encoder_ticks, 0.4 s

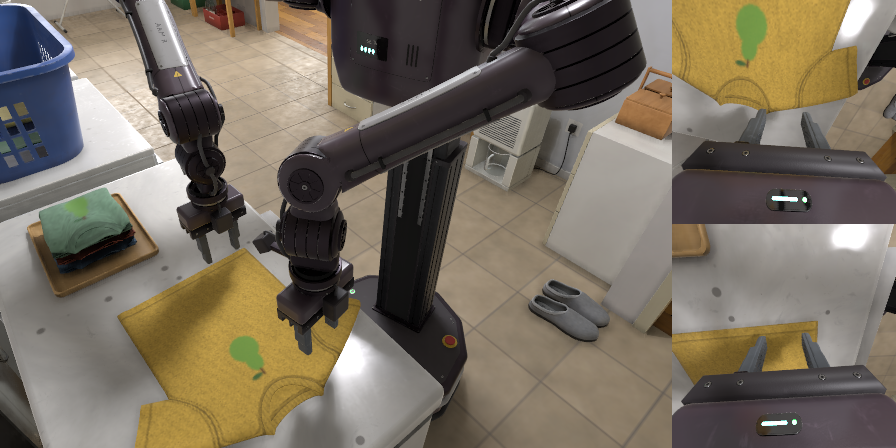R joints 101 36 -128 106 -57 0 82, 439 -177 46, 0 0 -100, -97 26 0, 50. L joints 104 20 -126 89 -59 14 64, 512 110 87, -1 0 -100, -100 9 1, 50. Torso joints 801. Base. Camera 837 362 665, -62 -42 -66, -56 83 0
3192,2461,595,3251,1395,2044,2976,50,3233,2272,610,3060,1379,2206,2774,50,801,0,0,2048

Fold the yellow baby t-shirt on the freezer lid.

3142,2466,621,3229,1391,2016,2955,50,3159,2260,611,3014,1402,2157,2645,50,801,0,0,2048
